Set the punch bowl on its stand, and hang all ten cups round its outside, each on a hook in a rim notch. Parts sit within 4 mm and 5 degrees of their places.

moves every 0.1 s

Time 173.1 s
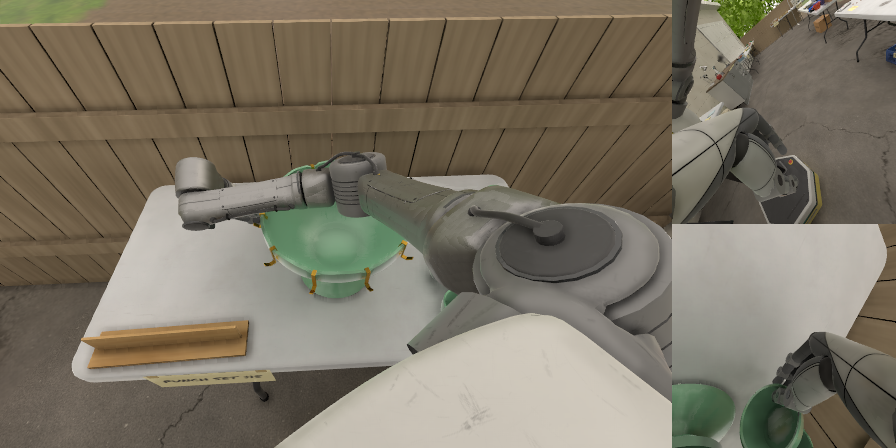C550 R454656385581556515444570545002t516538635i525556635m507557635r489547560e512595352 L375593271500600500473500596021t514475634i516424635m507453580r489457571e356517216 E462550

Rt500500499i500501500m500501500
Rt500498500i500503500m500503500
Rt499494500i501510500m500509500r500499503
Rt499491500i501513501m500513500r500499505
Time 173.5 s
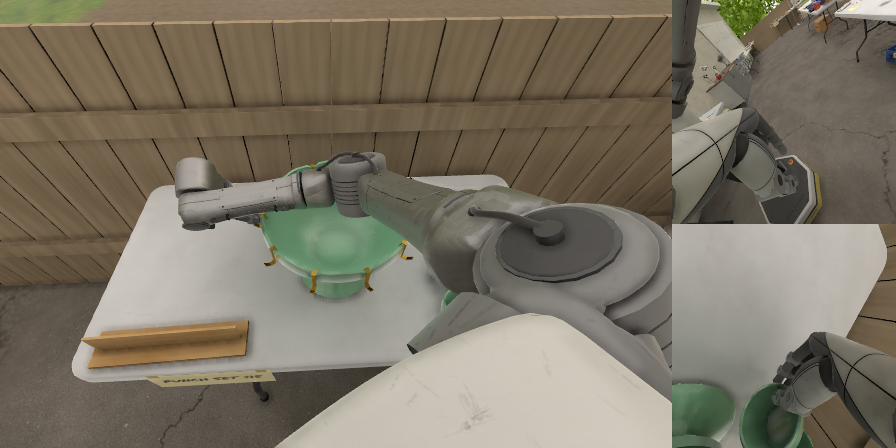C550 R454656385581556515444570545008t516535634i525560635m507560635r489547561e512595352 L375593271500600500473500596021t514475634i516424635m507453580r489457571e356517216 E462550

R500498499t498490500i500514501m500514500r500499506
R498497498r500499506
R494495495t500498500r500499505
R490493492r500498504
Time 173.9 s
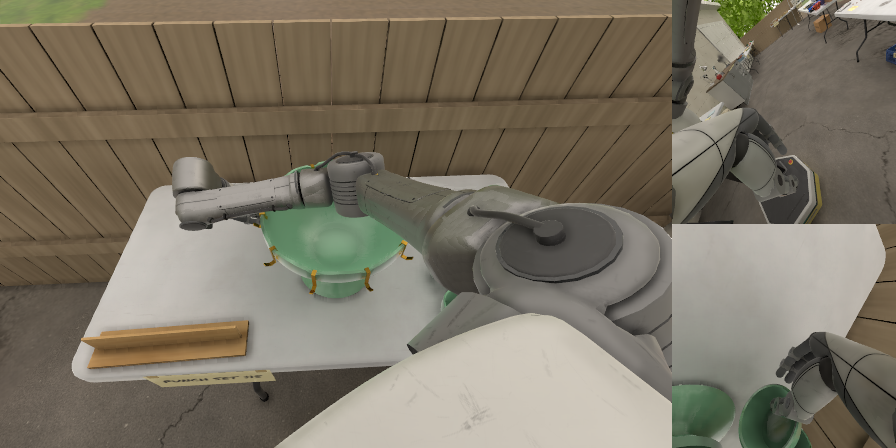C550 R452655384581556515444570545031t515526634i525574636m507574635r489545569e511594351 L375593271500600500473500596021t514475634i516424635m507453580r489457571e356517216 E462550

R487491491500500501500
R485488491500501501500
R485484495500503504500r500500501
R486479501499506507500
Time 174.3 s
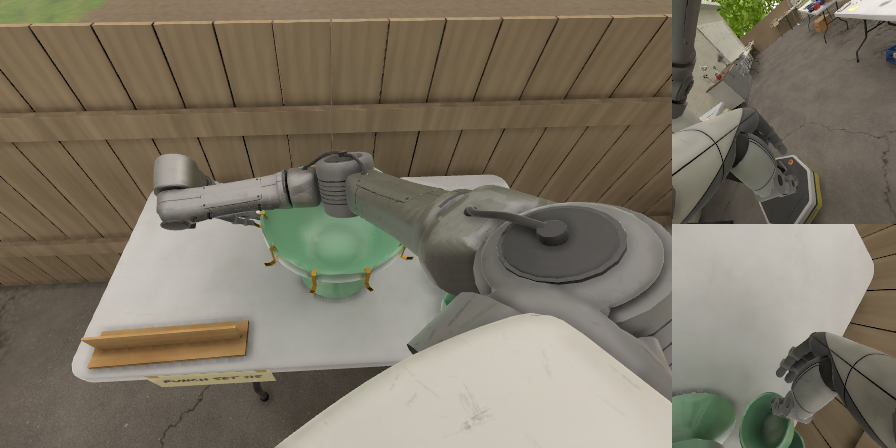C550 R445650381580559513443568546031t515527634i525574636m507574635r489543571e506593350 L375593271500600500473500596021t514475634i516424635m507453580r489457571e356517216 E462550

R493475513497509511500e501486508
R500473524496512515500
R511475534495514518500
R522479540495516520500
